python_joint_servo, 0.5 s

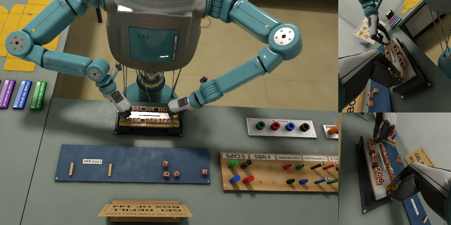R joints 63 52 -80 133 39 -62 43, 393 -110 88, 2 2 -100, 75 66 2, 9, tips 15 29 124, 16 61 125, 7 45 62. L joints 117 38 -139 119 102 -13 -21, 391 103 89, 1 -1 -100, -14 99 -1, 9, tips 15 -29 125, 15 -61 125, 7 -45 63. Torso joints 307. Base. Camera 860 -15 1017, -46 9 -89, 0 100 10
right.servo_j([1.108, 0.910, -1.389, 2.323, 0.674, -1.078, 0.753])
right.gripper.move(0.009)
right.move_thumb(0.015, 0.029, 0.124)
right.move_index(0.016, 0.061, 0.125)
right.move_middle(0.007, 0.045, 0.062)
left.servo_j([2.044, 0.662, -2.431, 2.079, 1.784, -0.235, -0.366])
left.gripper.move(0.009)
left.move_thumb(0.015, -0.029, 0.125)
left.move_index(0.015, -0.061, 0.125)
left.move_middle(0.007, -0.045, 0.063)
torso.move(0.307)
base.move(0.000, 0.000, 0.000)

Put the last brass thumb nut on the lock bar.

right.servo_j([1.025, 0.802, -1.348, 2.377, 0.453, -1.406, 1.132])
right.gripper.move(0.000)
right.move_thumb(0.017, 0.042, 0.120)
right.move_index(0.017, 0.048, 0.121)
right.move_middle(0.007, 0.045, 0.063)
left.servo_j([1.681, 0.666, -1.932, 1.757, 2.185, -0.957, -1.367])
left.gripper.move(0.000)
left.move_thumb(0.017, -0.045, 0.120)
left.move_index(0.017, -0.048, 0.121)
